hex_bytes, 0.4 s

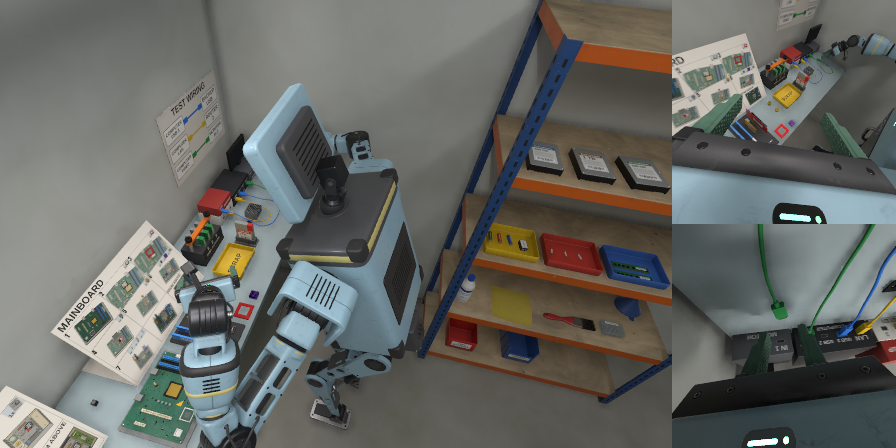R -268 1114 1403, -60 80 2, -3 0 -100, 39. L -279 767 548, -29 50 82, 94 -2 35, 110. Base. Camera 1174, 4 72 70, 100 -5 0

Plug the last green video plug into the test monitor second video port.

8FA7B291878F7FA744A5D800800800800800800000800800800
